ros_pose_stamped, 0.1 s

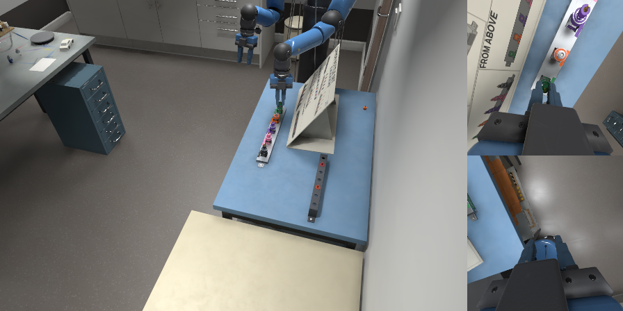R 397 -280 188, 24 -5 -97, -20 -98 0, 40. L 590 -59 122, 18 5 -98, 25 -97 0, 14. Base. Camera 1853 163 1067, -66 -24 -71, -30 95 -4
right_pose: {position: {x: 0.3974, y: -0.2797, z: 0.1878}, orientation: {x: 0.987, y: -0.100, z: 0.124, w: 0.013}}
right_gripper: {position: 0.0401}
left_pose: {position: {x: 0.5902, y: -0.0587, z: 0.1225}, orientation: {x: -0.988, y: -0.128, z: -0.090, w: 0.011}}
left_gripper: {position: 0.0136}
base: {forward: 0.0000, left: 0.0000, turn_left: 0.000}

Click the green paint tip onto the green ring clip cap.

right_pose: {position: {x: 0.3987, y: -0.2799, z: 0.1878}, orientation: {x: 0.987, y: -0.100, z: 0.124, w: 0.013}}
left_pose: {position: {x: 0.5901, y: -0.0584, z: 0.1211}, orientation: {x: -0.988, y: -0.128, z: -0.085, w: 0.011}}
left_gripper: {position: 0.0236}
base: {forward: 0.0001, left: -0.0001, turn_left: 0.000}
